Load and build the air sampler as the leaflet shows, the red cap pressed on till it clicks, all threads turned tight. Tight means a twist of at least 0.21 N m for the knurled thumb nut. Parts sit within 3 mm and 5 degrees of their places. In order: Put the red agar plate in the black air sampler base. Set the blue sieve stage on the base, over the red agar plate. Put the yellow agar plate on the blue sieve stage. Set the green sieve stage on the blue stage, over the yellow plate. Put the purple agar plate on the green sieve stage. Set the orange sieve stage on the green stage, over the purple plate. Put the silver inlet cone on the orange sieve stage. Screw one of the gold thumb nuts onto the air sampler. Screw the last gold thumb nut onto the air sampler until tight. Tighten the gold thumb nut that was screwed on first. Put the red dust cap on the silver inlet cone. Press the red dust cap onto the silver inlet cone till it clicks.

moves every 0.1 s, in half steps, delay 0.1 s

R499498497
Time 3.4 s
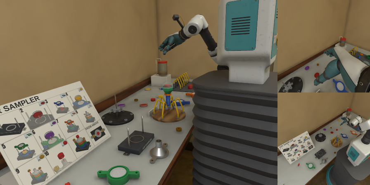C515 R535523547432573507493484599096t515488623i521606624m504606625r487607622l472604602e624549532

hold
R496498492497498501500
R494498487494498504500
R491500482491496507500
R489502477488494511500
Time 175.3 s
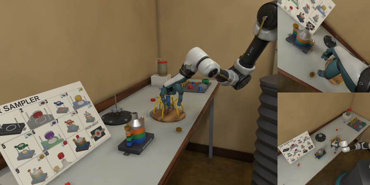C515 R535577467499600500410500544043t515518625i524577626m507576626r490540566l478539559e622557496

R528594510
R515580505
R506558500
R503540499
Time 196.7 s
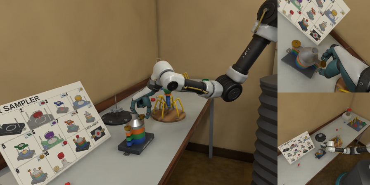C515 R499585461501600500405501532031t515524624i524570625m506570625r490540566l478539559e596562468

R503494499499388502500
R501494496497400501500t500505500i500495500m500495500
R501494496497436501500i500491500
R502496494497470501500i500499500
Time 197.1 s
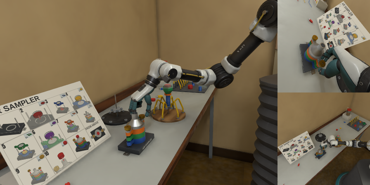C515 R499585462500600501408500462029t515526624i523572626m506568625r490540566l478539559e597553490

R505496491t500504500i501500499m500495500
Rt500500499m500495500
Rt500501499i501497499m500501500
Rt501508498i500493499m500499499r500500499
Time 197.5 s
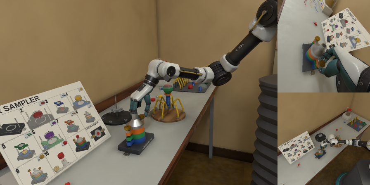C515 R499585462499600500410500456024t515528624i523571625m506563626r490540566l478539559e596551493

Rt501509498m500497498r500500498l501500498
R503498499500508500500t501509498i500495499m500495498r500500497
R501498498501544498500t501509498m500494498r500500497l501500497
R501498496501584498500t501510497i500496499
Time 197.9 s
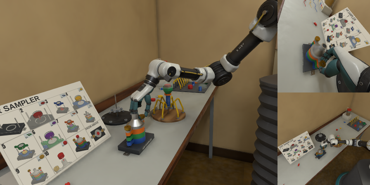C515 R499585462500600500409500460021t515530624i523566625m506565625r490540564l479540558e597551493

R501496496500608500500t502511497m500493497r500501498l500500498
R501496496499616502500t504512497i499495499r500501498l500501498
R501496496502616501500t504513497m500492497r500501498
R501496496502616501500t505514497i499494499m499491497r500501498
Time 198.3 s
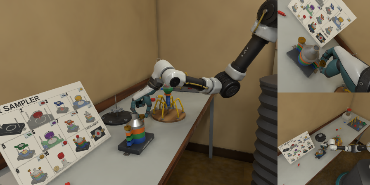C515 R499585462500600499404500529020t513530624i524565625m507564625r490541561l479540555e598561476

R501496496503616499500t505516495i499493498m499490496
R501496496502610501500t504512497i499495499m499492497
R501496496502572501500t501504499i500498499m500498499r500500501
R501496498502532501500t500499500i500501500m501501500
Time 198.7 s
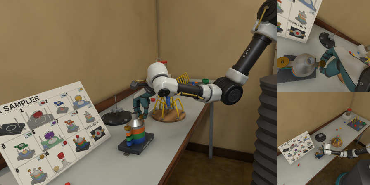C515 R499585461500600500449500586019t512531624i524565625m506565625r490542560l479541554e589561453

R503496499t502496500i500504500m501503500
Rm500503500
Rm500502500
Rt501498500i500499500m500502500l500500501
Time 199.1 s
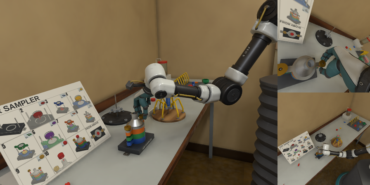C515 R499585461500600500455500589026t513527624i524569625m507568625r490541561l479541554e587560450

Rt501498500i500500501r500500502l500500502
R503496499500494500500t501498501r500498503
R502496501500456500500t501498501i500501500r500498503
R504498501500412500500i500501500r500499503l500500502
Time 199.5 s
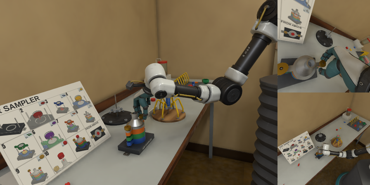C515 R499585461500600500452500588029t514525624i524569626m507570625r491540563l478541556e587560450

R504498501500386500500
R504496501500382500500
R502494501500380500500l501499502
R503496499497384501500r500500501
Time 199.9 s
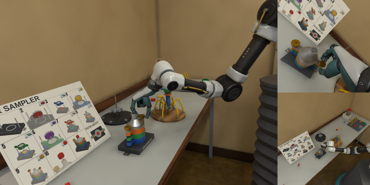C515 R499585462501600501405500531031t514524625i524570626m507570625r490540565l478540558e596562468

R501496496497388501500l500499501
R501494496497400501500t501506500i500494500m500495500
R501494498497436501500i500497500
R504494495498472499500t500506500i500498500m500495500
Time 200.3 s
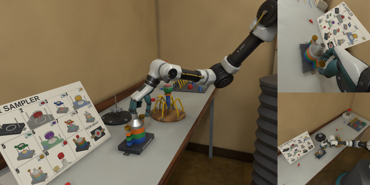C515 R498585462500600501408500461028t515526625i523571626m507567625r491540566l479539559e597553490

Rt500501500i501498499m500495500
R508496490498498499500t500505498i501493498m499498499
R505496491t502515495i500487497m499494497r500501498l501500498
Rt503527490i500482495m499489494r500500497
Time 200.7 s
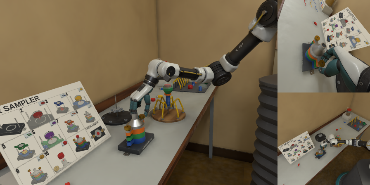C515 R498585462499600501410500456024t514528625i522572626m506564625r491540566l478539559e596551493

Rt504532487i499479494m499487494l501500497
R507496492498504499500r500500497
R506496489498532499500i499479494m500491496r500500497l500500498
R505496487498564499500i499479493l500500498
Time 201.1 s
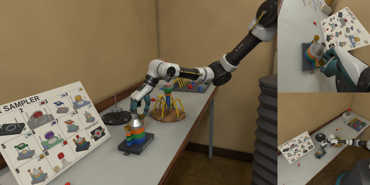C515 R499585463499600501409500459015t513533623i522569626m505558622r491540563l479539556e597550494

R505494487498584499500i499481494r499500497l500500498
R505494487498588499500t509527489m500492497l500501498
R502494488498590499500t513527489i498484495m500490496r500500497l500501498
R502494488498592499500
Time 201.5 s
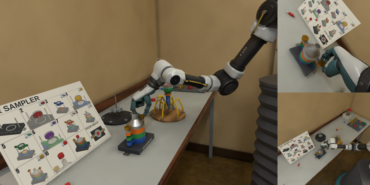C515 R499585462500600501401500512012t505536622i524564625m506561623r490540559l479540554e598559481

R502494488500592500500t518523491i497487496r500501498l500501498
R500494487500586500500t512520493i497489496m500492497
R498494487500558500500t512518494i498490497m500493497
Rt511516495r500501499l500501499
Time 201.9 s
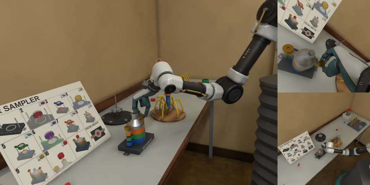C515 R499585462500600500423500564011t504537621i524564625m506561624r490541557l478541552e594563461

Rt513514496i498491497m499493497
Rr500501499
Rr499502499
Rt512511497i499493498m500494498r499501500l500500501
Rt510502500i499498499m501500500r500499504
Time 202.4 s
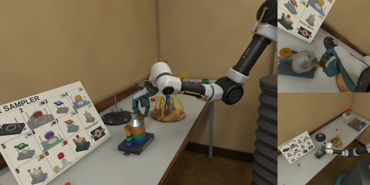C515 R499585462500600501427500568011t503537621i524564625m506562624r490542556l478542551e593562458

Rt508492502i500504500m501506501r500498508l501499504
Rt507488502i500506500m500507501r500499506l501498505
Rt510488502m500507501
Rt509492502m500504501r500500502
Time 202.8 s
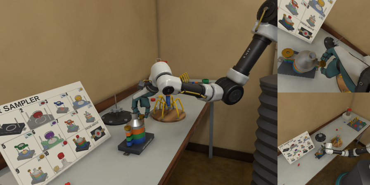C515 R499585461500600500427500568026t509528623i524569625m506569625r490541563l479540555e592562458

Rt506497501r500500502l500500502
Rt502500500m500499500r500500502
R504496501500482500500t499501500r500500502l500500502
R504496501500446500500t499501500
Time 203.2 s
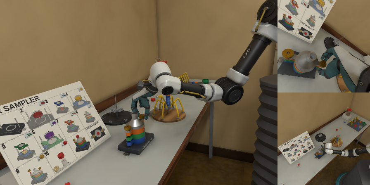C515 R499585461500600500427500568032t516523624i524570625m506571626r490541565l478540558e592562457

R505496504500416500500
R504496501499402502500l501499501
R504496499499402502500
R503496499499404502500
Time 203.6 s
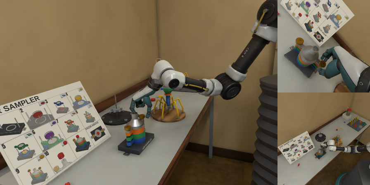C515 R499585461500600501402500519031t515524624i524570625m506570625r490541566l479539559e597561472

R503494499500424500500t500505500i500490500m500495500
R501494498498458499500
R501496496i499496500m500495500
Rt500504500i499501500m500495500
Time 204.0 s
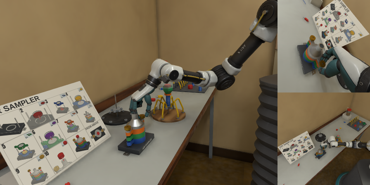C515 R499585462500600500403500477023t515527624i525565626m506566625r490541566l479539559e598555488

Rt501506499i499496499m500497499
Rt502517495i499489497m500493497r500500497l500500498
Rt502518494i499488497m500492496
Rt502519493i498488496m499490495r500500497l501500497
R501496496500518500500t503520493i498487496r500500497l501501497
R502498494500550500500r500500497
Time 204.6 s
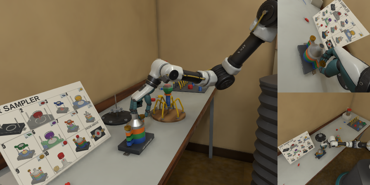C515 R499585462500600500403500477019t515530624i524564625m506564625r490541563l479539557e598554489

R502496494502576501500r500500497l500500498
R500496494502588501500t506524492i497487496m500489496r500500497l500500498
R500496494502574501500t509527490i497487495m500486494l500500498
R501496496502540501500t509529488i497487495m500484493r500501497l500501498
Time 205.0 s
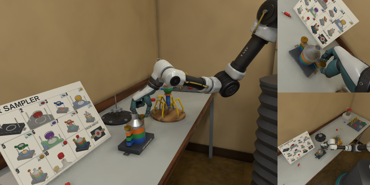C515 R499585461500600500402500520018t511530623i524561625m506565625r490540560l479540554e597561474

Rm499482492l500501498
R504496501500502500500i498490496r500501498
Rt509528489r500501498l500501499
R504496501500508500500
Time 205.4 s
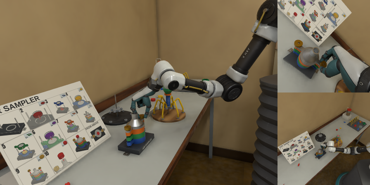C515 R499585460500600500407500536016t512531623i524559624m506566625r490541557l478541552e596562468

R505496504500540500500
R506496506501568498500t509526489m500483492r499501499
R506496506503558499500t509525490i498490497m500483493
R507496505503530499500
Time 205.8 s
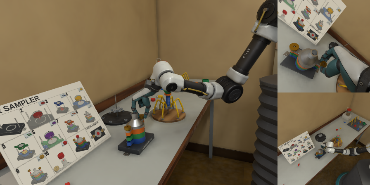C515 R498585460500600499417500556017t512531623i524560624m506566625r490542556l478541551e594563462

hold
Rt510524491i497491497
Rt510523491
R509498505500522500500t510522492i498492497m498483493
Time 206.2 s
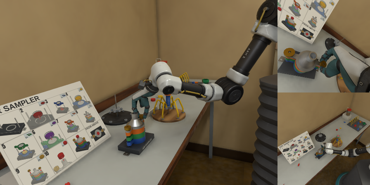C515 R498585460500600500425500566017t513531623i524560625m507567625r489543556l478542551e593562459

R511498506501560498500t510521492
R511498506501570498500
R509496503503544499500
Rt509522492i496488496m500485494
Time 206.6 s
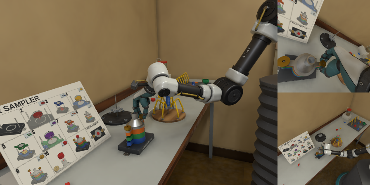C515 R499585461500600499446500584017t514531623i526562625m505565625r489543556l478542551e589561453

R509496503501506498500t510523491i495487495m500485493
hold
hold
hold
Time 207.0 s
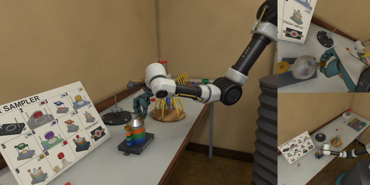C515 R499585461500600500452500587017t514531623i526562625m506565625r489543556l478542551e588560451

Rt506514495i497492497m500491496
Rt501502500i500498500m500498500
Rt500498500i500501500m500502500
Rt500496500i500503500m500504500
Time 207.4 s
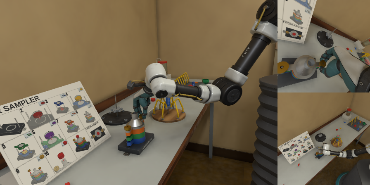C515 R499585461500600500452500588018t514531623i526563626m506566625r489543556l478542551e588560451

Rt500494500i499507499m500505499r500499501l500499501
R504498499500500500500t501494500i498505499m500503500r501497503l500499504
R501498498t501496501i498504499r500498506l500499503
Ri498501500l501499506
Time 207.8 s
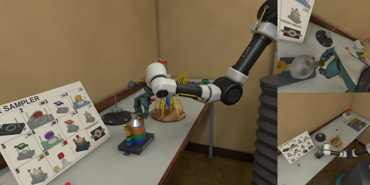C515 R500585462500600500453500588030t514525624i526570625m506570625r490541557l478541552e588560451

R499498497500482500500i499499500r500500503l501499504
R499498497500436500500r500500502l501499504
R500496500500394500500r500500502
R501494503499374502500r500500502
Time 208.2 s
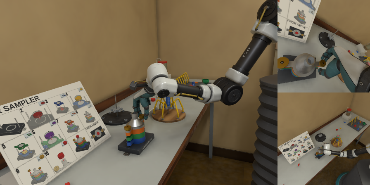C515 R499585461501600500438500579032t514523624i524570625m506570625r490540562l478539558e590561455

R502494501499372502500r500500502
R503494499499378502500r500500502l500500501
R501494496499392502500t501505500i500494500m500495500r500500502
R501494496497434501500i500491500
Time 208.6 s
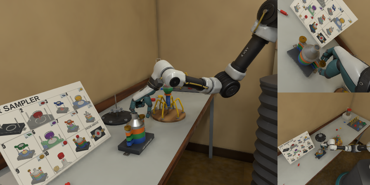C515 R499585462500600501400500506032t514523624i524570625m506570625r490540565l479539559e598559479

Rt501505500i500496500
Rt500505500i500503500m501495500
R503496497500500500500t500499500
Rt500506498i499496499m500497499
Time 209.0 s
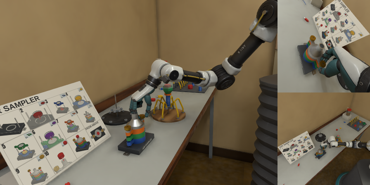C515 R499585461500600500403500477023t515528625i524565625m506566625r490540566l478539560e598554489

Rt502518494i499488498m499492496r500501498l501500498
Rt503529489i498483495m499486493r500500497
R501496498500508500500t502522493i499489497m500489495l501500497
R501496498500536500500r500500497
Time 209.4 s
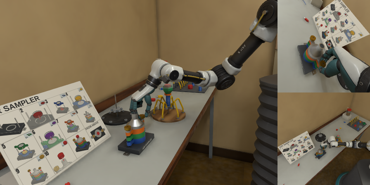C515 R499585461500600500403500477019t515530624i524563625m506565625r490540564l479539558e598554489

R503496499500566500500i498490497r500500497l501500497
R503496499500584500500
R502496501502582501500t506524491i497490496m498486494r500500497l500500498
R502496501503554499500t509526490i497489496m498483493l500500498
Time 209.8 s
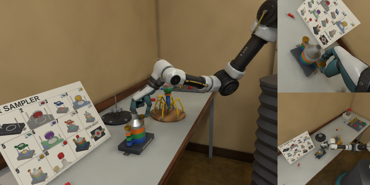C515 R499585461500600499401500514018t510531623i524562625m507567625r490540561l479539555e598560477

R503496503t512529488i497488495m499481492r500501497l500500498
Rt514529488i497488496l500501498
Rt515529488r500501498l500501498
Rt515529488m498481492
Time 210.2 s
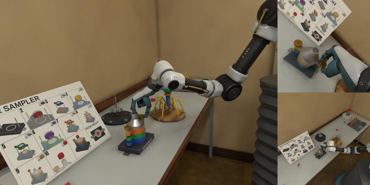C515 R499585461500600499407500537016t508532623i524561624m507566625r490541558l479540553e596562469

R503496503502508501500
R503496503502540501500t516527489m498482492r499501499l500501499
R503496503503568499500
R505496504503558499500t517526490m500484493r500501499l500501499
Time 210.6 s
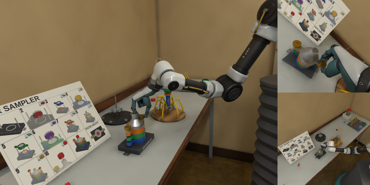C515 R499585461500600499411500545016t508532623i525561625m505566625r490541557l478540552e596563466

R505496504503528499500
R506496506t518525490i497490496r500502499
Rt506523491i497489496m500480492
Rt493515494i498491497m500484495
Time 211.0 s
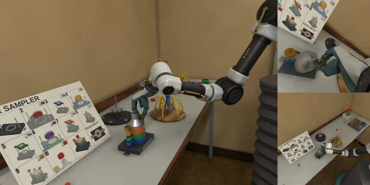C515 R498585460500600500425500566006t525541621i524558624m505566625r490542556l478541551e593562459

Rt492508497i498493497m500486495r500500501
Rt490495502i499499499m500493497r500498504l501499502
Rt489481506i500508501m500502499r500496505l501498505
Rt488474507i500511501m500506500r500498508l501498508
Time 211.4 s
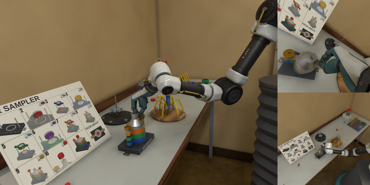C515 R498585461499600500425500566000t528550618i523559624m506564626r490543557l478541551e592562458

R513498505501500498500t486471507i500511501m500506500
Rt483468507i500506501r500500504
R508506503t485474503r500500502l500500502
Rt495494500r500500502
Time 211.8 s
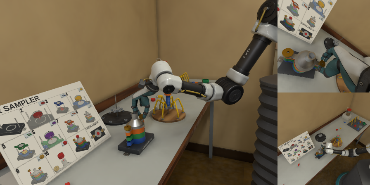C515 R500584461500600500426500567030t517525624i523570625m506570625r490540564l479539559e593562459

R499498497500486500500t501505500r500500501
R499498497500452500500t503509500
R501496498500422500500
R502494501499408502500t502503500
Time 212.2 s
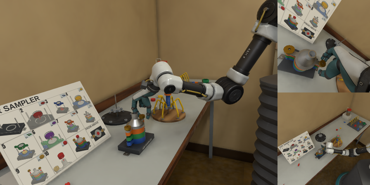C515 R499585461501600500418500557034t513521625i523570626m506570625r490540566l479539560e594563462

R504494501499404502500
R503496499500406500500
R501494496498420499500t500506500i500494500m500495500
R501494496497454501500
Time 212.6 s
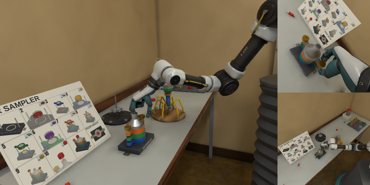C515 R499585462500600501400500497032t515523625i523570626m506570625r490540566l479539560e598558482

R501494498497482501500t500506500i500493500m500495500
Rt500501500i500498499m500495500
Rt500503499i500495499m500499500
Rt501513496i500490497m500496498r500500499l500500499
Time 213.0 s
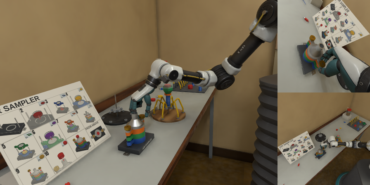C515 R499585462500600500403500477024t515527625i523569627m506565625r490540566l479539560e598554489

Rt502524492i499485496m500491496r500500497l500500497
Rt503524492m500489495l501500497
R501496496500512500500t504525491i498487496m500488495r500500497
R501496496500544500500r500500497l501501497
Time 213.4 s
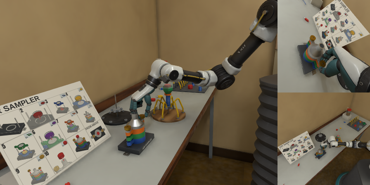C515 R499585462500600500403500477019t514530624i524564625m506564625r490540564l479539557e598554489

R503496497500572500500t504524492m499489496
R503496497502586501500t506527490i498487496m499487495r500500497
R503496499502578501500t509529488i497487495m499485493r500500497l500500498
R503496503503546499500m499483492l500500498
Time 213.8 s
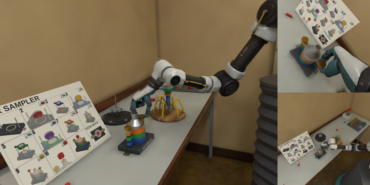C515 R499585461500600499401500517018t512531624i524561625m506566626r490540560l479540555e598560476

R502496505503518499500t510526490i497490496r500501497l500500498
Rt511526490l500501498
R504496506
R504496506500504500500
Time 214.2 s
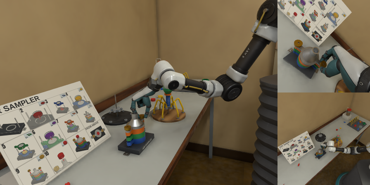C515 R499585460500600500407500536017t511531624i523560624m507567626r490541557l479540552e596562469

R504496506500532500500t512525490i498491497r499501499l500501499
R506496506503568499500
R505496504503564499500r499502499
Rt513524491i497489496m499484493
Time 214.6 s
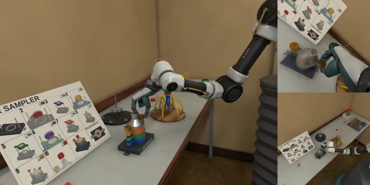C515 R499585461500600499416500555017t511531624i525562625m506566625r490542556l478542551e595563463

hold
hold
R506496506501542498500t516524491
R507496505501574498500
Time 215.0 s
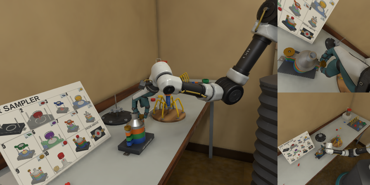C515 R499585461500600500424500565017t510531623i525561625m505566625r490543556l478542551e593563459

R506496500502564501500t516524491i496487496m500486494
R501496496502528501500t514525490i496484494m500492496
hold
R501496498
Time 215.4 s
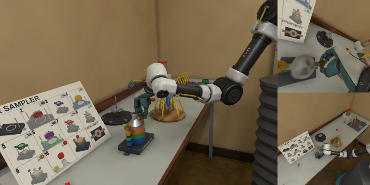C515 R500585462500600500451499587017t512531624i525565626m505561623r490543556l478542551e588560452

R501496498500502500500
Rt508513497i498491498m500496499
Rt500499500i500499500m500499500
Rt500498500i500502500m500502500
Rt500496500i500504500m500504500
Rt502494500i499506500m500507500r500499502l500499501
